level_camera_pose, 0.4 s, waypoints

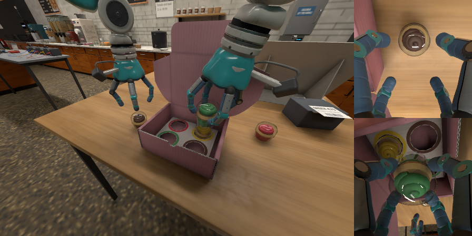R 72 145 233, -19 97 16, -98 -18 -8, 52, tips 0 -33 123, 33 0 123, 0 32 123, -32 0 123. L -138 181 351, 0 100 1, -95 0 -33, 73, tips 0 43 123, 43 0 123, 0 -43 123, -43 0 123. Base. Head 5 36. Camera 1152, 0 58 81, 100 0 0
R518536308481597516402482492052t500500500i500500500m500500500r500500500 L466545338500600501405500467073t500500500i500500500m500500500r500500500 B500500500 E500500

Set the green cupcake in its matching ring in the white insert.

R493540317478597512406482470037t500506498i489500497m500489497r510500497
